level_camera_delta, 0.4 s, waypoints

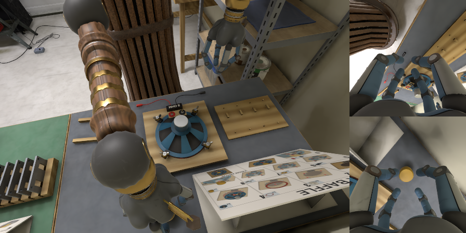R -55 515 50, 11 99 -13, -97 8 -22, 69, tips 0 -44 179, 44 0 179, 0 44 179, -45 0 179. L 157 473 565, -12 99 -11, 99 12 -2, 35, tips 0 28 179, 27 0 179, 0 -27 179, -27 0 179. Base. Camera 621, -3 83 56, 100 4 0

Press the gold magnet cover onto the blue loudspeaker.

R501512500t500500500i500500500m500500500r500500500 L500500500500500500501t500500500i501500500m500500500r500500500 B500500500
